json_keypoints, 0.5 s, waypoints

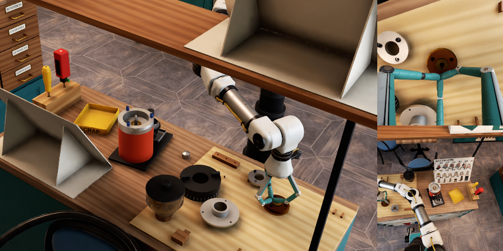R 500 248 862, 0 0 -100, 72 69 0, 2, tips 0 -7 166, 8 4 167, -7 4 167. Base. Camera 1653 625 1991, -70 -42 -58, -55 83 6
{"arm": {"points": [499.9, 247.7, 982.0, 491.9, 239.9, 862.0, 508.1, 255.4, 862.0], "thumb": [0.0, -6.7, 165.7], "index": [7.6, 3.7, 166.8], "middle": [-6.7, 3.6, 166.8]}, "base": [0.0, 0.0, 0.000]}

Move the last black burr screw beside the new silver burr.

{"arm": {"points": [443.7, 172.7, 995.2, 438.3, 164.7, 875.2, 449.8, 181.0, 875.3], "thumb": [0.0, -3.7, 164.3], "index": [0.5, 0.0, 162.7], "middle": [0.0, 0.6, 162.8]}, "base": [0.1, -0.2, 0.000]}
